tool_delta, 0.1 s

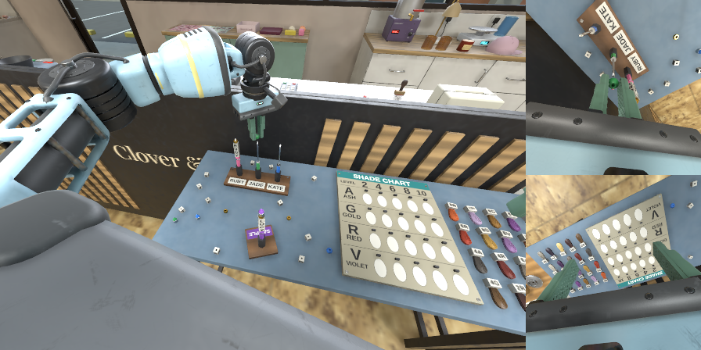R 383 206 115, 1 100 0, -92 0 38, 110. L -18 337 475, 0 100 0, -88 0 -48, 15. Base. Head 22 47. Camera 1386, 0 73 68, 100 0 0

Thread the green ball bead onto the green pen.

R500500500 L503499505500500500496 B500500500
